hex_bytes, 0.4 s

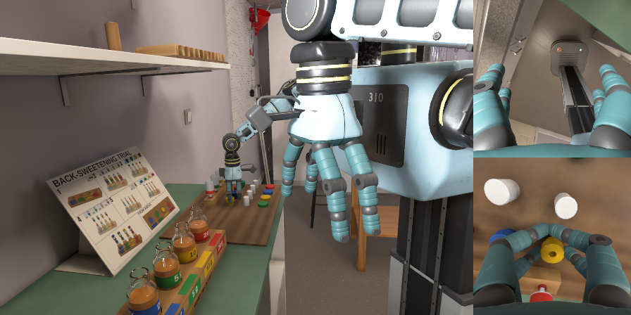R -35 449 1126, 0 100 0, -2 0 -100, 0, tips 19 -9 126, 19 3 124, -19 21 130, -19 -20 130. L 97 154 352, 0 100 0, -26 0 96, 112, tips 19 66 131, 19 -66 131, -19 -66 131, -19 66 131. Base. Camera 485, -2 25 97, 100 6 0

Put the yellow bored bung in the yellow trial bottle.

80A7FD7B3800800800C618006DA88E8009CA8FF80099F8FB8006508FD800800800800800800000800800800800800800800800800800800800800800800
